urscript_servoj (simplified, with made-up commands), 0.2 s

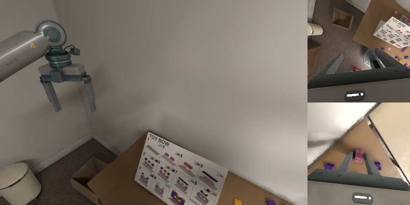R joints 44 82 -87 74 -83 47 -108, 376 -741 782, 0 0 -100, -99 -12 0, 48. L joints 98 47 -70 95 -81 115 -128, 598 311 1279, 0 0 -100, 0 -100 0, 128. Torso joints 819. Base. Camera 145 0 1569, 86 2 -50, 2 -100 0
right: servoj([0.7634, 1.4319, -1.5213, 1.2892, -1.4483, 0.8163, -1.8869])
right: rq_move(159)
left: servoj([1.7161, 0.8137, -1.2202, 1.6636, -1.4163, 2.0116, -2.2388])
left: rq_move(0)
set_torso([0.819])
set_base([0.000, 0.000, 0.0000])

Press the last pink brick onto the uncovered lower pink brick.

right: servoj([0.7628, 1.4313, -1.5212, 1.2884, -1.4468, 0.8168, -1.8881])
right: rq_move(238)
